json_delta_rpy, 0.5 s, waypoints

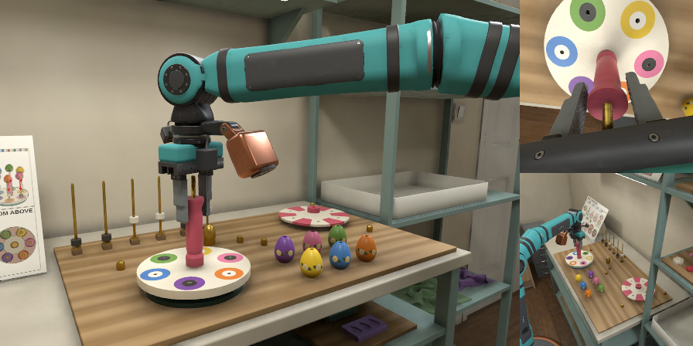R 400 552 146, 0 -1 -100, 66 -75 0, 43. Base. Camera -261 583 318, 96 -22 -16, -22 -98 1

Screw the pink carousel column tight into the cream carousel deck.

{"arm": {"position": {"x": 0.5, "y": 0.1, "z": -0.3}, "rotation": {"roll": -0.1, "pitch": 0.0, "yaw": -46.1}, "grip": 0.30}}
